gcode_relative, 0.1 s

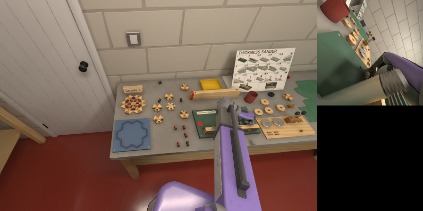R 633 -167 46, -23 -45 -87, 35 -87 36, 13, tips 15 25 122, 15 71 123, 6 36 84, -8 29 73, -18 31 65. Base. Camera 26 196 831, 57 20 -80, 33 -94 0

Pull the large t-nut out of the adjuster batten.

G91 G1 X0.0 Y0.0 Z0.0 A0.0 B0.0 C0.0 S12.4
M100 (ring) 0.7 0.1 1.3
M100 (little) -0.2 0.9 1.9
